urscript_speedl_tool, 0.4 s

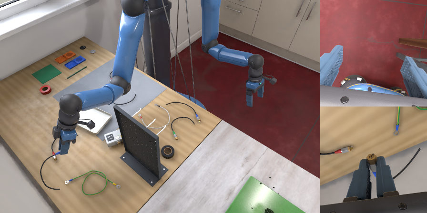R -411 818 487, -35 89 -28, 50 -7 -86, 14. L 486 971 870, 17 95 -26, -74 -5 -67, 94. Base. Camera 1700, -2 76 65, 100 3 0

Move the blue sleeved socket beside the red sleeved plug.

speedl(in_tool([0.077, -0.001, 0.170, 0.16, 0.33, -0.03]), a=5) # right
rq_move(255) # right
speedl(in_tool([0.000, 0.000, 0.000, 0.00, 0.00, 0.00]), a=5) # left
rq_move(0) # left
set_base([0.000, 0.000, 0.000])
